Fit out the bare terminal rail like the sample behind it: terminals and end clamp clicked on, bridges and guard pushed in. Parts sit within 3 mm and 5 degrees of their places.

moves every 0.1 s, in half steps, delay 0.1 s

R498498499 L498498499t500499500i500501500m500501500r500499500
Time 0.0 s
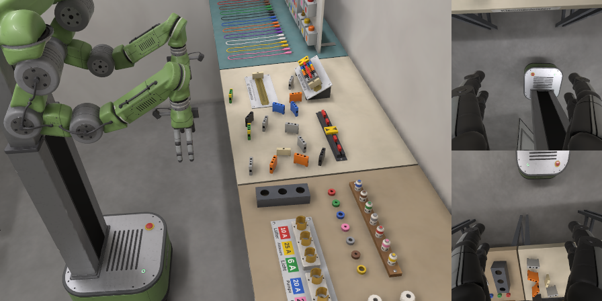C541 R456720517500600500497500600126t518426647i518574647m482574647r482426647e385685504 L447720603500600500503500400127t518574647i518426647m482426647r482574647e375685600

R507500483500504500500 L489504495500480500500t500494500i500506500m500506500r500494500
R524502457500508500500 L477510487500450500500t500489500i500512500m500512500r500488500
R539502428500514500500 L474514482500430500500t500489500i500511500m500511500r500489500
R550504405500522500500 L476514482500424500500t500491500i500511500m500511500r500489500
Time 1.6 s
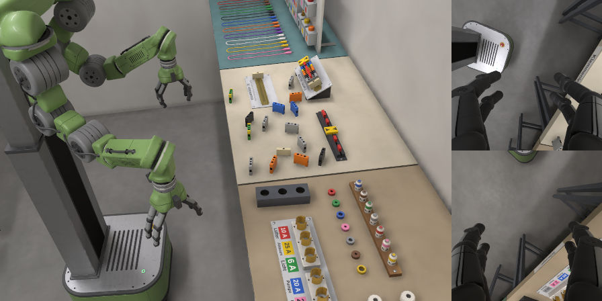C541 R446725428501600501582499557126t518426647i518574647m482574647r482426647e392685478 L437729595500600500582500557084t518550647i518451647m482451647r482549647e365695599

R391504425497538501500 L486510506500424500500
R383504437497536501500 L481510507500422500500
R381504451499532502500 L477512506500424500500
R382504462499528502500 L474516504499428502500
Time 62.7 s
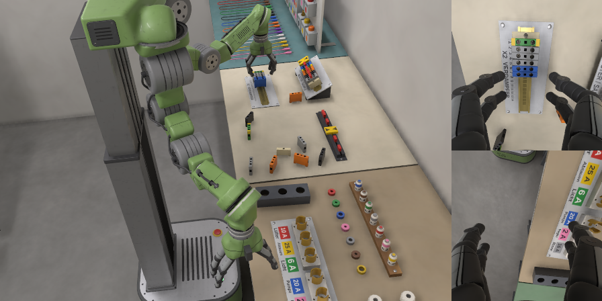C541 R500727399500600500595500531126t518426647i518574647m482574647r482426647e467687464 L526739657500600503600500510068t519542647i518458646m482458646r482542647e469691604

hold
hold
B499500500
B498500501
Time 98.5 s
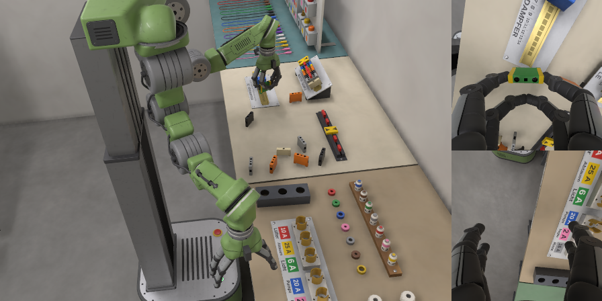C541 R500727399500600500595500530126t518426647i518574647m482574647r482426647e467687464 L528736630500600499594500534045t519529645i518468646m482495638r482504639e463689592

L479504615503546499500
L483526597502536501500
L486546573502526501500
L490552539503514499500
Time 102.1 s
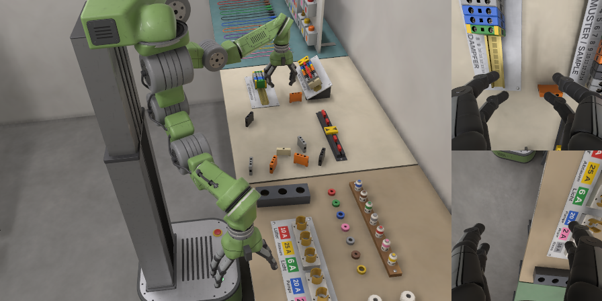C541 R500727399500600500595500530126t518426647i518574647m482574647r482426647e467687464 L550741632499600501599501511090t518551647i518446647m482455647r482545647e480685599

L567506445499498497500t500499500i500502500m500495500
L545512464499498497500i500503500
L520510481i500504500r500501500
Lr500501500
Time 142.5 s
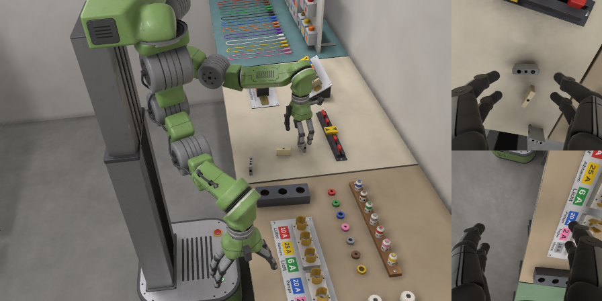C541 R500727399500600500595500530126t518426647i518574647m482574647r482426647e467688464 L552745548500600500533500405084t518549647i518450647m482451646r482549646e480688573

L493542502t500489500i500512500m500513500r500487500
L497532503t500491500i500512500m500512500r500488500
L499518502t500494500i500512500m500512500r500488500
L499508502t500492500i500512500m500512500r500488500
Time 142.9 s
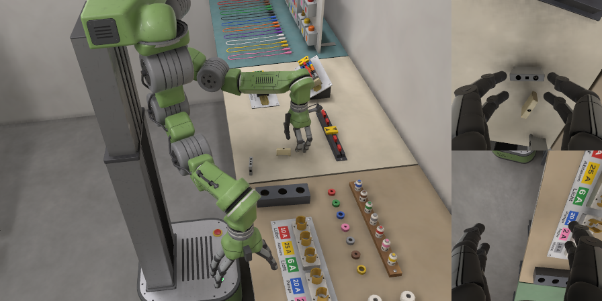C541 R500727399500600500595500530126t518426647i518574647m482574647r482426647e467688464 L552752548500600500532500405058t518538647i518464647m482465646r482534646e479691574

L497502501t500488500i500512500m500512500r500488500
Lt500488500i500512500m500512500r500488500
Lt500491498i500514497m500511497r500489497
Lt500472489i500542481m500534483r500466483
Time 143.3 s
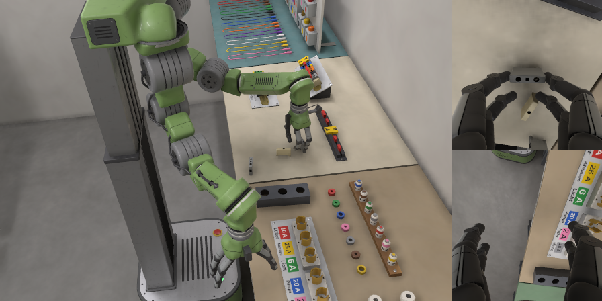C541 R500727399500600500595500530126t518426647i518574647m482574647r482426647e467688464 L552753548500600500532500405047t518532647i518469647m482483644r482517644e479691574

L497496501t500456476i500560458m500549463r500451463
L499472502t500451471i500563450m500543463r500457463
L498446506t500449469i500565447m500539467r500461467
L492426519500492500500t500450470m500538468r500462468
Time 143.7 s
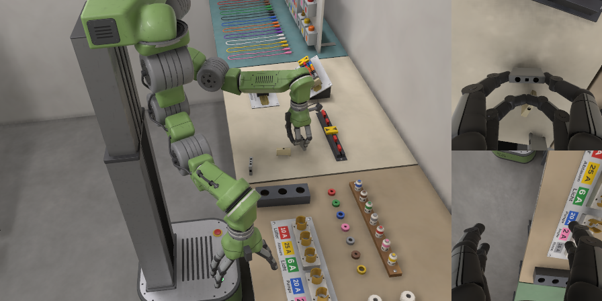C541 R500727399500600500595500530126t518426647i518574647m482574647r482426647e467688464 L552747549500600499532499405045t518530646i518470647m482495638r482504638e478689574

L484422537500480500500
Re500502500 L474450570500470500500r500462467e471480525
L466482596502460501500
L463498608501452503500
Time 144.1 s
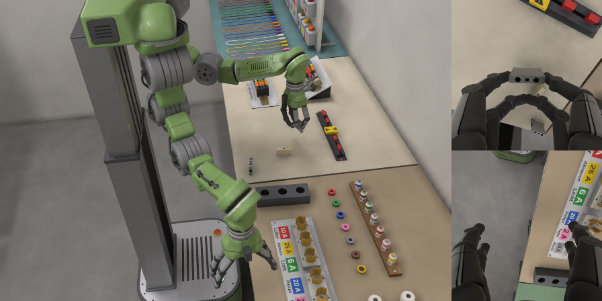C541 R500727399500600500595500530126t518426647i518574647m482574647r482426647e467688464 L547736562501600499552499414045t518530646i518470647m482495639r482504639e472686579

L462502610499448502500
L465502608500444500500
L465500608502442501500
L466500611501442503500
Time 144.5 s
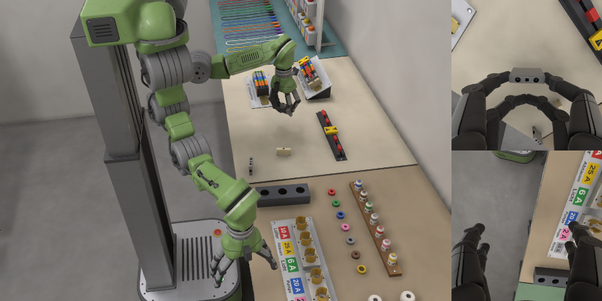C541 R500727399500600500595500530126t518426647i518574647m482574647r482426647e467688464 L540736585501600499582499442045t518530646i518470647m482495639r482504639e464688585

L466500611501440503500
L465500613502442501500
L465502615502446501500
L465502615501450503500
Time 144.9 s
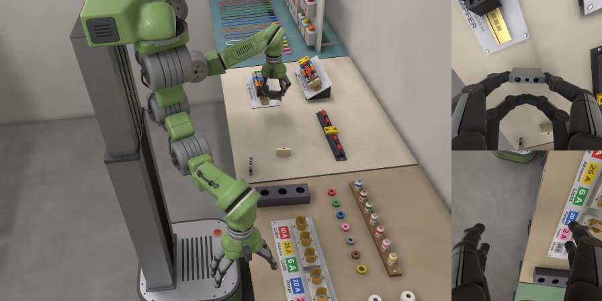C541 R500727399500600500595500530126t518426647i518574647m482574647r482426647e467688464 L533736609501600499598499481045t518530646i518470647m482495639r482504639e460689588

L466504611502456501500
L471524594502466501500
L476546572502476501500
L486552540502486501500
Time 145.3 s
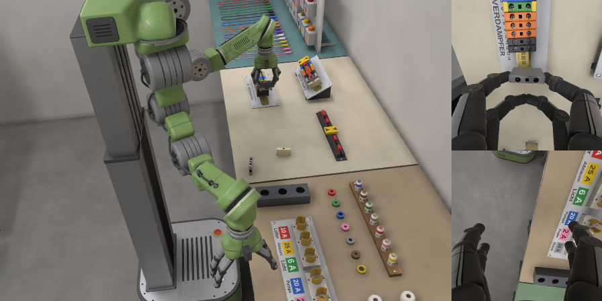C541 R500727399500600500595500530126t518426647i518574647m482574647r482426647e467688464 L527741629500600499600500507045t518530646i518470647m482495639r482504639e461691592

L494546513
L497526501
L498510499
hold
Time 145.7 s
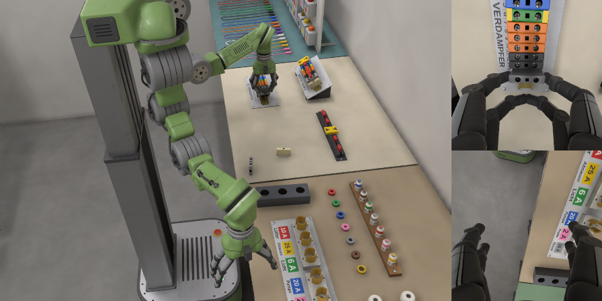C541 R500727399500600500595500530126t518426647i518574647m482574647r482426647e467688464 L527748631500600500600500510045t518530646i518470647m482495639r482504639e461694592

hold
L496502505
L493508508
L496512507
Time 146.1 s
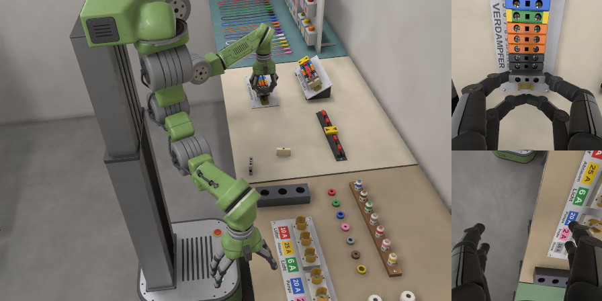C541 R500727399500600500595500530126t518426647i518574647m482574647r482426647e467688464 L527749632500600500600500509045t518530646i518470647m482495639r482504639e461694592

L497512503
L497512503
L497512501
L497514501
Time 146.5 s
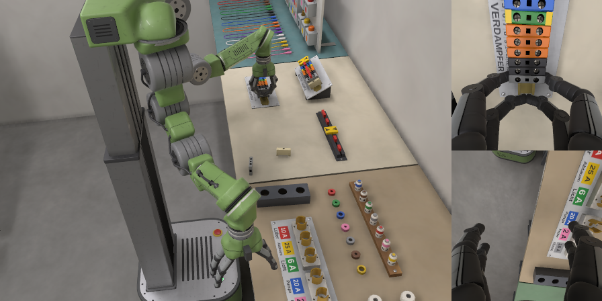C541 R500727399500600500595500530126t518426647i518574647m482574647r482426647e467688464 L527751632500600500600500510045t518530646i518469646m482495639r482504639e461695592

L496520499
L494526498t500452472
L494528500
L494528500t500452472i500566452
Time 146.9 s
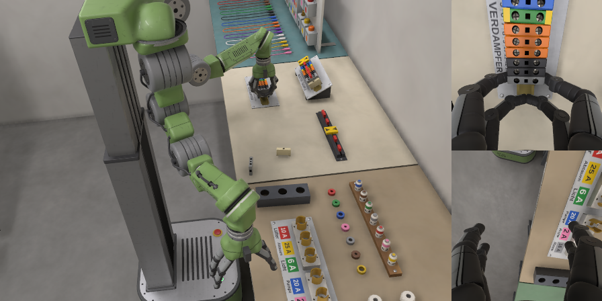C541 R499727398500600501595500530126t518426647i518574647m482574647r482426647e467688464 L527752632501600501600499510045t518529644i518469644m482495639r482504639e461696592

Li500566454
hold
hold
L496512501497500501500t500473491i500541485m500523486r500477486
L497500501500500500500t500501500i500501501m500501500r500499500
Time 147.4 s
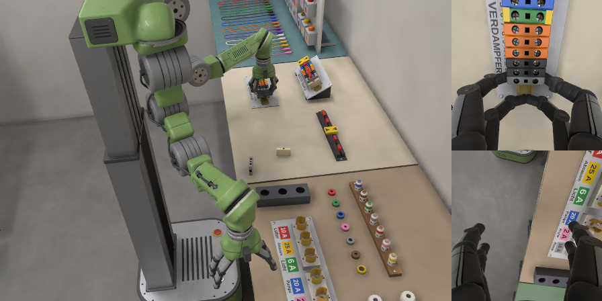C541 R499727398500600500595500530126t518426647i518574647m482574647r482426647e467688464 L527753632501600502600499510045t518528644i518468644m482495639r482504639e461696592

L499498502i500500501m500499500r500501500
L499494502t500501499i500499499
L498468499t500501499i500500499m500500499r500500499
L499444489498496499500t500502500i500499500m500499500r500501500
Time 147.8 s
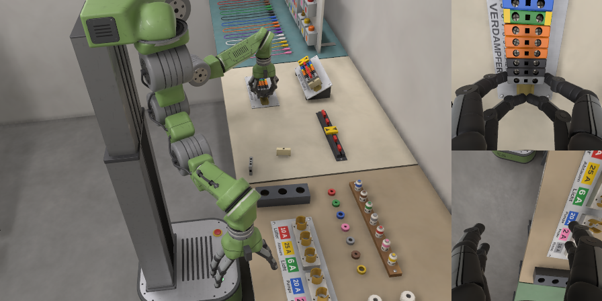C541 R500727399500600500595500530126t518426647i518574647m482574647r482426647e467688464 L527751632501600502600499510051t518532644i518465645m482493640r482507640e460695592

L506446447498486499500t500509502i500492501m500484504r500516504
L512466405500474500500t500515503i500486502m500469506r500531506
L515484383500464500500t500519502i500482501m500465505r500536505
L515496375498458499500t500513501i500487501m500473503r500527503
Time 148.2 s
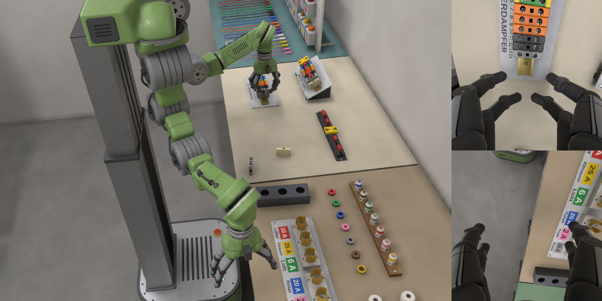C541 R500727399500600500595500530126t518426647i518574647m482574647r482426647e467688464 L529741618501600502597498524073t518544646i518455646m482472645r482528645e458694588

L515500375497454501500t500505500i500495500m500485501r500516501
L513500376496450501500t500499500i500501500m500493500
L505500376496446499500t500497500i500503500
L493502379498446499500i500503500
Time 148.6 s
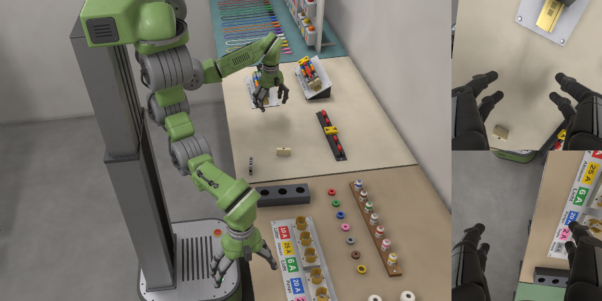C541 R500727399500600500595500530126t518426647i518574647m482574647r482426647e467688464 L532741591500600502583499556088t518551647i518448646m482451647r482549647e457697585

L480502381496444499500m500499500
L469500382496444499500
L464500384496446501500
L462500386496446501500
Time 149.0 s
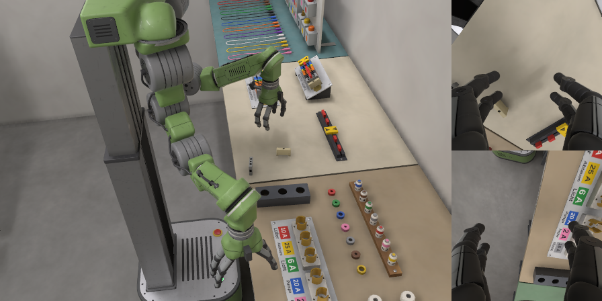C541 R500727399500600500595500530126t518426647i518574647m482574647r482426647e467688464 L527741565500600502553498585084t518550647i518450646m482451647r482549647e455700582

L462500386496450499500
L460500385498454499500
L461500388497460501500
L463502395496466501500
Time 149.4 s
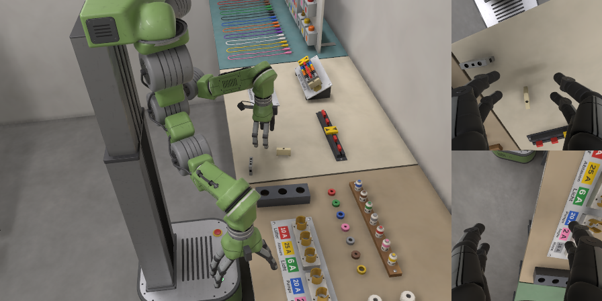C541 R500727399500600500595500530126t518426647i518574647m482574647r482426647e467688464 L518741537500600502516498599084t518550647i518450646m482450647r482549647e458703578

L471508418496476501500
L478512443497486501500
L487508473
hold
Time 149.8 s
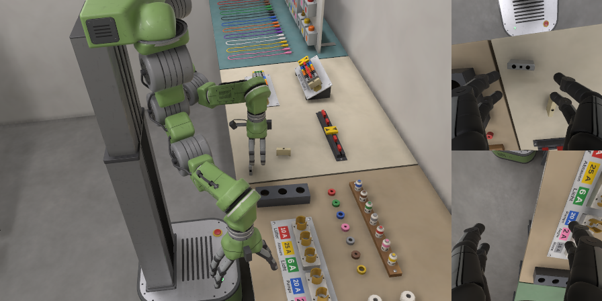C541 R500727398500600500595500530126t518426647i518574647m482574647r482426647e467688464 L514743524500600501504499600084t518550647i518450646m482450647r482549647e460705573

L497500501498500499500
hold
hold
L496520499498506499500t500498500i500503500m500503500r500498500
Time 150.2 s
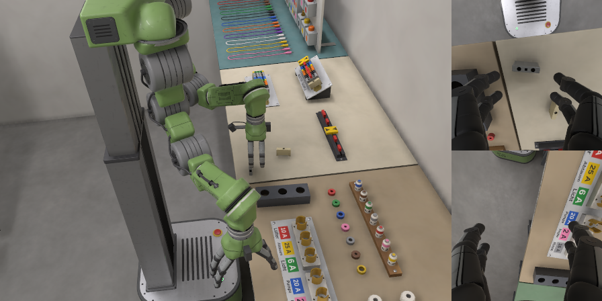C541 R500727399500600500595500530126t518426647i518574647m482574647r482426647e467688464 L513743524500600500504500600084t518550647i518450646m482450647r482549647e460705573

L492538498498510499500t500492500i500509500m500508500r500492500
L494540498t500489500i500513500m500512500r500489500
L497532501t500491500i500512500m500512500r500489500
L499518502t500493500i500512500m500512500r500488500
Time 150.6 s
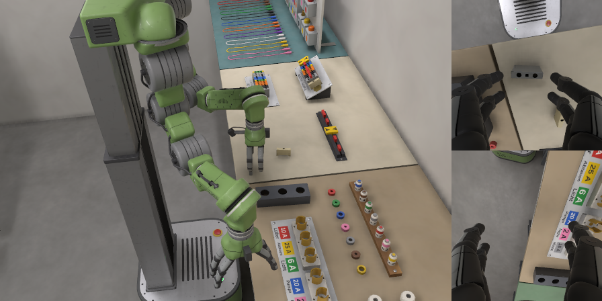C541 R500727398500600500595500530126t518426647i518574647m482574647r482426647e467688464 L513751523500600500509500600065t518541647i518460646m482459647r482541647e458709574

L497508503t500491500i500512500m500512500r500488500
Lt500488500i500512500m500512500r500488500
Lt500492500i500508500m500512500r500487500
Lt500491498i500514497m500512497r500488497
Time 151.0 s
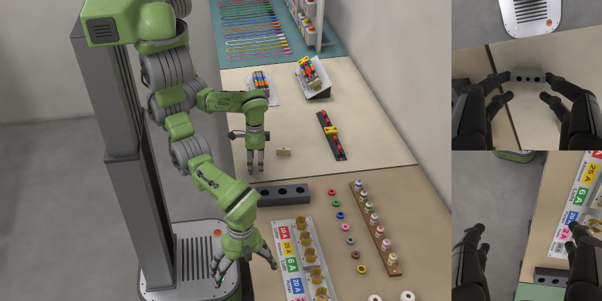C541 R500727399500600500595500530126t518426647i518574647m482574647r482426647e467688464 L513752523500600499509501600048t518533647i518469647m482474647r482527647e458709575

Lt500471489i500542481m500535482r500464482
L497496501t500455476i500560459m500549462r500450461
L497470501t500451471i500563451m500543463r500457462
L501442504500502500500t501449469i500565448m500538468r500462467
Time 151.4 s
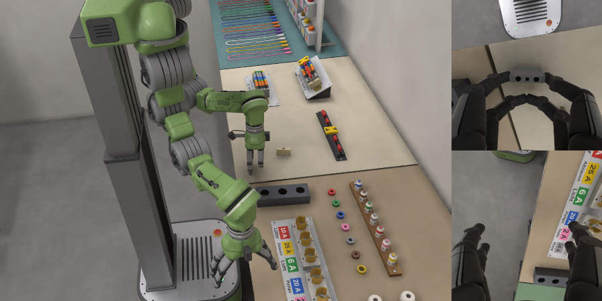C541 R500727398500600500595500530126t518426647i518574647m482574647r482426647e467688464 L512750523500600499509501600045t518530646i518469646m482496637r482505638e458708575

L507426523500510500500t501451471m500537470r500462469
L514428548500518500500m500537470
L525454581500528500500m500537469r500462468
L535484605502536501500
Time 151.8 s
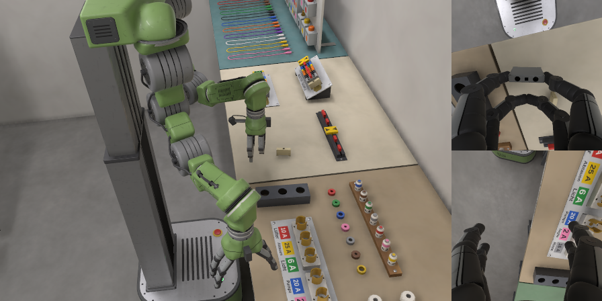C541 R500727398500600500595500530126t518426647i518574647m482574647r482426647e467688464 L515737530500600499518501598045t519530646i518469646m482496638r482505639e458701577

L538498614502540501500m500538468r500462466
L537500616503544499500
L537500616503548499500
L536500616503552499500
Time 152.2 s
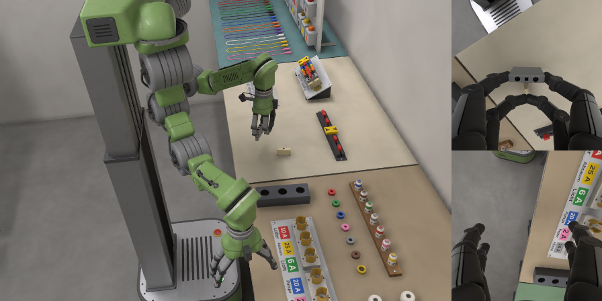C541 R500727399500600500595500530126t518426647i518574647m482574647r482426647e467688464 L524736555500600499548501588045t519530646i518469646m482496639r482505639e456698582

L533500617503554499500
L531500618503554499500
L522500620503552499500
L510502624503550499500
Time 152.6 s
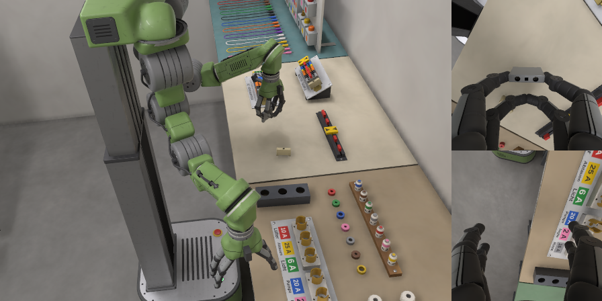C541 R500727398500600500595500530126t518426647i518574647m482574647r482426647e467688464 L531736579500600499578501562045t519530646i518469646m482496639r482505639e458694584

L497502627503550499500
L486500626503548499500
L480498626503542499500
L479504623503538499500
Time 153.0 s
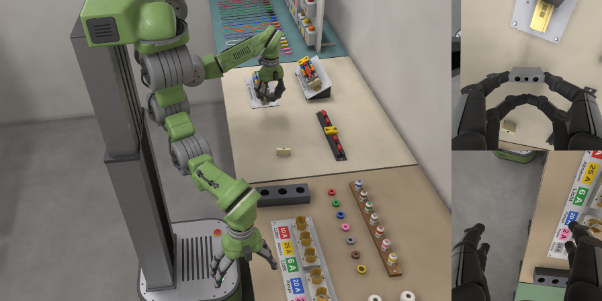C541 R500727399500600500595500530126t518426647i518574647m482574647r482426647e467688464 L530736606500600499595500530045t519530646i518469646m482496639r482505639e458691588

L481522609503532499500
L486542588502524501500
L492552552502512501500
L497550518
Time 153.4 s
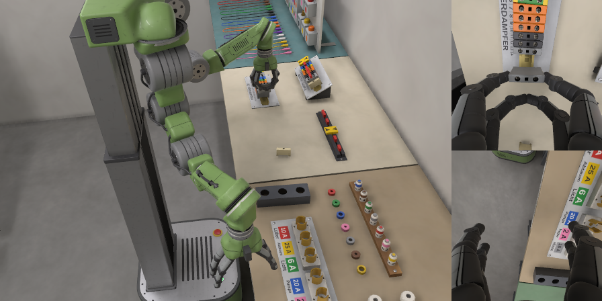C541 R500727399500600500595500530126t518426647i518574647m482574647r482426647e467688464 L527742627500600499599501510045t519530646i518469646m482496639r482505639e461692592

L497532501
L498510499503500499500t499451471i501566447
hold
hold
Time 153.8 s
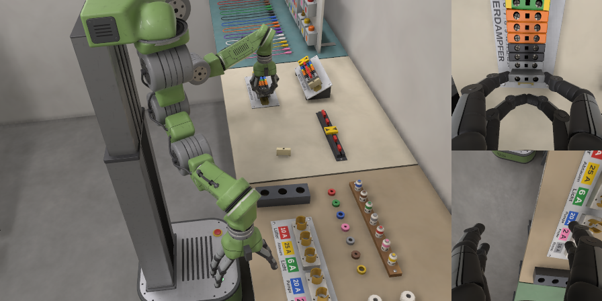C541 R500727399500600500595500530126t518426647i518574647m482574647r482426647e467688464 L527748628500600500600500509045t518530646i518469646m482496639r482505639e460694591

L499504504
L498508506
L496510505
L497512503
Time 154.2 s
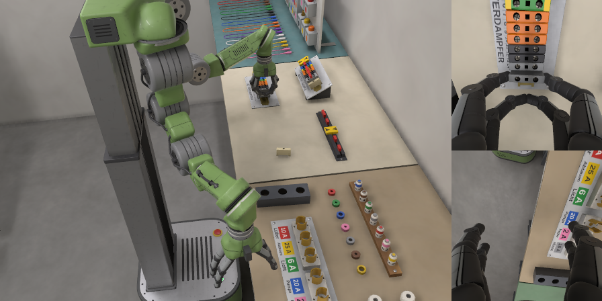C541 R500727399500600500595500530126t518426647i518574647m482574647r482426647e467688464 L527749629500600500600500509045t518530646i518469646m482496639r482505639e460695591

L497512503
L497512501
L497516501
L496520499
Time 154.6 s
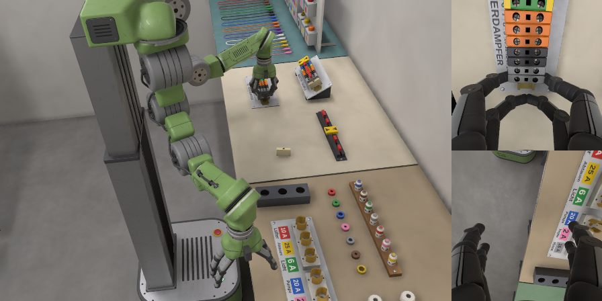C541 R500727399500600500595500530126t518426647i518574647m482574647r482426647e467688464 L527751629500600500600500510045t518528645i518467646m482496639r482505639e460696591

L494526498t501454474i501568447
L494528498i501567449
Lt501452472i500567453
L494526498
